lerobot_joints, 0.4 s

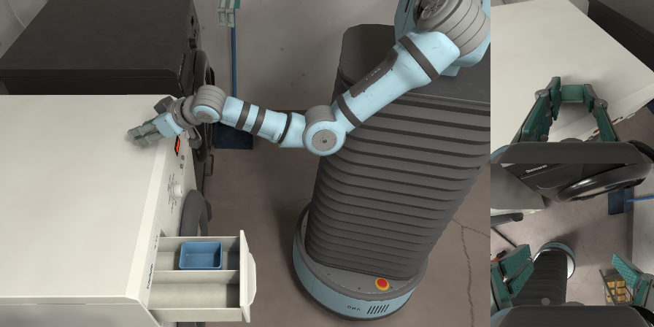R joints 70 0 45 0 -115 0, 553 -212 242, 0 0 -100, 0 -100 0, 120. L joints 36 15 71 28 -55 -18, 647 284 172, 80 -14 -58, -18 -98 0, 37. Torso joints 326. Camera 246 922 785, 16 -68 -71, -97 -23 0
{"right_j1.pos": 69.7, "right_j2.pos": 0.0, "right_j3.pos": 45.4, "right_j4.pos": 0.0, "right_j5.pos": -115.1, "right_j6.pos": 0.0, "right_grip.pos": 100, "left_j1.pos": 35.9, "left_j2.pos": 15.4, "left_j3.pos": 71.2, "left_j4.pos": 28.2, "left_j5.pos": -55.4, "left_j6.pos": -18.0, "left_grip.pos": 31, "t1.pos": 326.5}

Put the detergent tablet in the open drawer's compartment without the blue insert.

{"right_j1.pos": 69.5, "right_j2.pos": 0.0, "right_j3.pos": 45.8, "right_j4.pos": 0.0, "right_j5.pos": -115.3, "right_j6.pos": 0.0, "right_grip.pos": 100, "left_j1.pos": 35.9, "left_j2.pos": 16.3, "left_j3.pos": 77.3, "left_j4.pos": 25.5, "left_j5.pos": -60.4, "left_j6.pos": -12.7, "left_grip.pos": 27, "t1.pos": 326.5}
